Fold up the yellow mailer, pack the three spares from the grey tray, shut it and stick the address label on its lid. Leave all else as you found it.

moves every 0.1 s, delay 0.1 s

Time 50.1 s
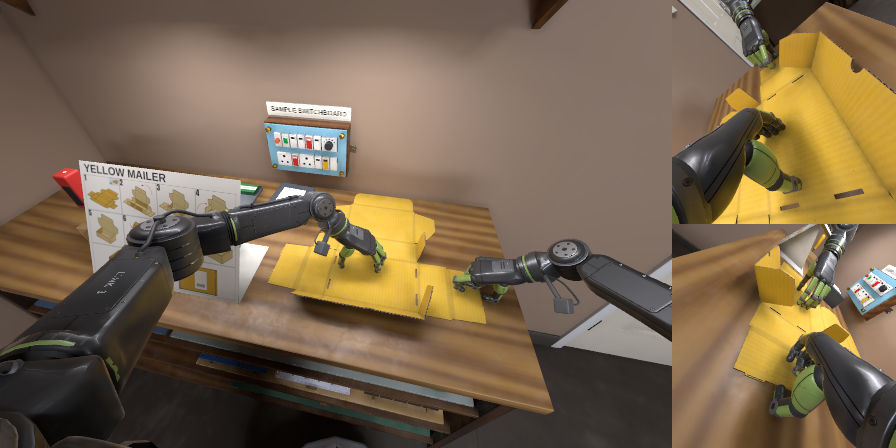C544 R583648340490599503406489533024t516520606i516575608m506544574r490540566l479539559e617575265 L513644359501600501400501505080t512500624i521404626m504406624r488403622l472403606e430579319 E512543

Rt500500501
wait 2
R496499500
R494496500 L495514496
R494492501
R494487501
R494485501t501503499
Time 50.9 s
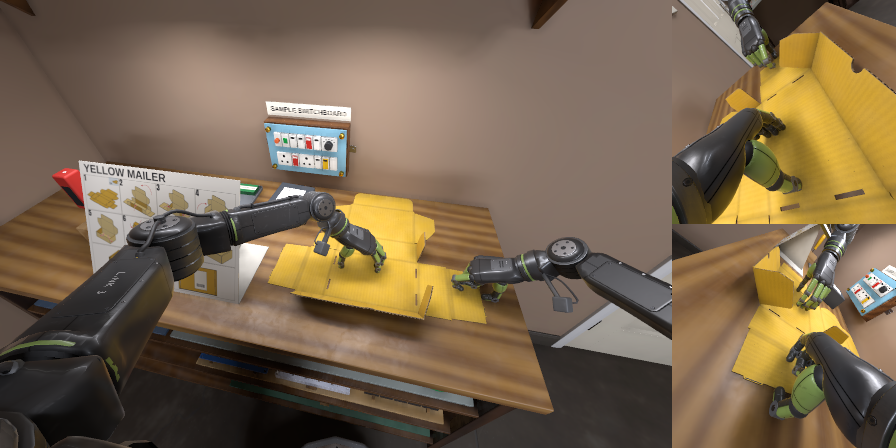C544 R582647340490599503406490533027t516517608i516575608m506544574r490540566l479539559e617575265 L513644359501600501400501505080t512500624i521405626m504406624r488403622l472403606e430579319 E512543

R492485501t501504498
R491485501
R490486501t501505497
R488487502t502505497
R487487502t502505497
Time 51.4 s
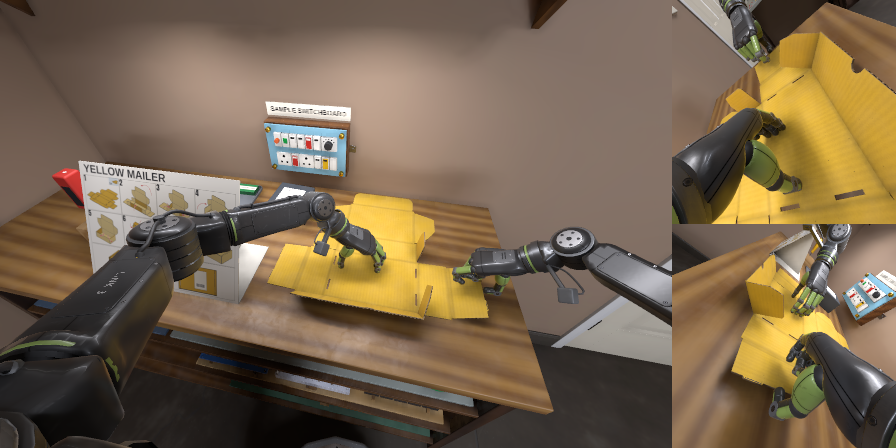C544 R581640340490599504406490533027t516517607i516575608m506544574r490540566l479539559e618572264 L513644359501600501400501505080t512500624i521405626m504406624r488403622l472403606e430579319 E512543

R486489502t501505498
R485492501
R488496501
Rt501503499
R494502500
